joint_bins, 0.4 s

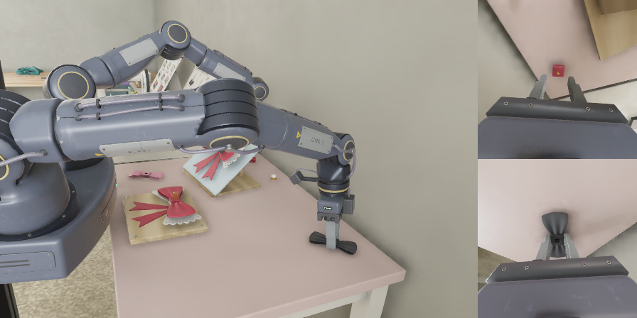R joints 4 80 31 44 -64 67 -112, 679 -125 14, 11 -9 -99, 60 80 0, 25. L joints 24 59 13 57 -44 61 -103, 613 412 54, 3 13 -99, -97 26 0, 42. Torso joints 507. Base. Camera 310 -743 467, 20 91 -36, 98 -19 5

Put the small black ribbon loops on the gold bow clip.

125 116 129 134 133 137 132 0 128 128 128 128 128 128 128 98 128 128 128 128
